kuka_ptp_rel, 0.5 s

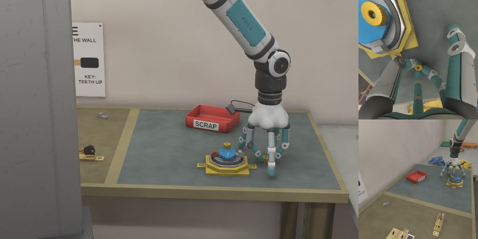R joints 75 67 71 0 42 9, 228 -620 16, 0 0 -100, 10 -100 0, 14, tips 0 -15 146, 90 -29 145, 10 12 146, -9 12 147, -90 -29 145. Torso joints 823. Camera -1098 -96 647, 91 -20 -35, -21 -98 1

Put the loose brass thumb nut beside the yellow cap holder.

PTP_REL {A1 0.07, A2 -0.11, A3 0.09, A4 0.00, A5 0.03, A6 -0.07}
GRIP(16.7)
SET_thumb({thumb_x 0.0, thumb_y -7.8, thumb_z 2.8})
SET_middle({middle_x 2.7, middle_y 6.9, middle_z 2.4})
SET_ring({ring_x -2.5, ring_y 5.6, ring_z 2.2})
